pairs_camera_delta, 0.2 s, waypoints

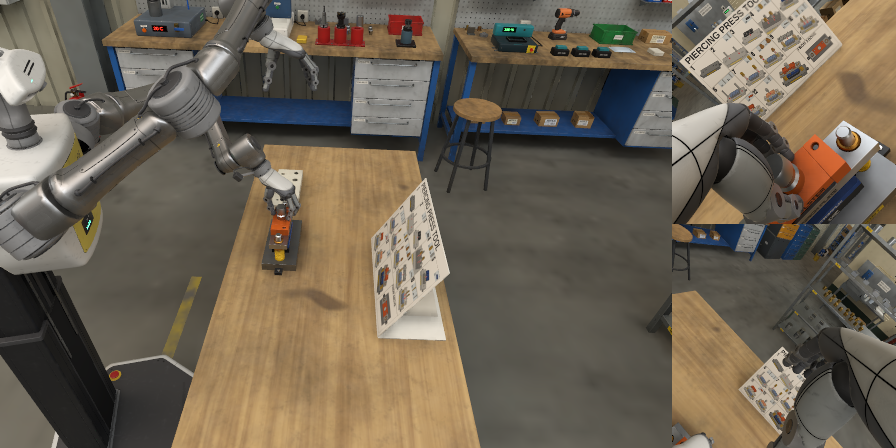R -124 -364 1172, -4 78 63, 97 -12 21, 104, tips 9 -10 133, 25 112 135, 7 113 135, -11 113 131. L -177 -35 1444, -4 78 63, -97 -18 16, 37, tips 14 -24 135, 26 -78 136, 6 -78 136, -11 -43 71. Base. Camera 1031, 3 -78 -63

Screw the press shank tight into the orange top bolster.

R: position x=+1 y=+1 z=-1 rotation rx=+0.1 ry=+0.0 rz=+0.0 thumb thumb_x=+0 thumb_y=+0 thumb_z=+0 | L: position x=+1 y=+1 z=-2 rotation rx=+0.5 ry=-9.3 rz=-8.5 grip=-1 thumb thumb_x=+0 thumb_y=+0 thumb_z=+0 index index_x=+0 index_y=+1 index_z=+0 middle middle_x=+0 middle_y=+0 middle_z=+0 ring ring_x=+0 ring_y=+0 ring_z=+0
